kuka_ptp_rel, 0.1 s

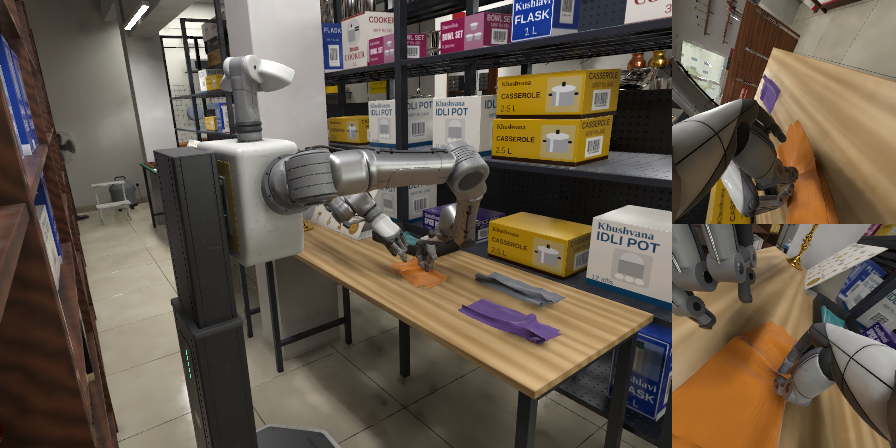R joints 87 30 -127 72 5 27 83, 648 -1 14, -7 2 -100, 11 99 2, 0, tips 17 40 131, 18 61 131, 7 47 76, -11 44 68. L joints 69 51 -97 124 25 -33 15, 538 12 83, 47 -5 -88, 11 99 0, 28, tips 14 -21 134, 16 -81 135, 7 -47 80, -11 -43 71. Torso joints 733. Base. Camera -340 -1016 597, 51 82 -28, 84 -54 -6

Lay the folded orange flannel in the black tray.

R: PTP_REL {A1 -0.04, A2 0.17, A3 0.01, A4 0.13, A5 -0.05, A6 -0.01, A7 -0.08}
R: SET_index({index_x 0.1, index_y -1.0, index_z -0.2})
R: SET_middle({middle_x 0.1, middle_y 0.0, middle_z -1.8})
L: GRIP(27.7)
